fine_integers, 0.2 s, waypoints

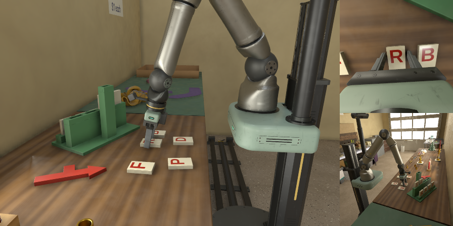R 437 156 15, 20 -1 -98, 0 -100 1, 60. Base. Camera 275 971 374, 10 -95 -30, -99 -11 0
43729,15571,1492,31164,-57,3106,5971,0,0,0

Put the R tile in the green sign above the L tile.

44468,15520,1516,31368,-50,78,5971,0,11,0
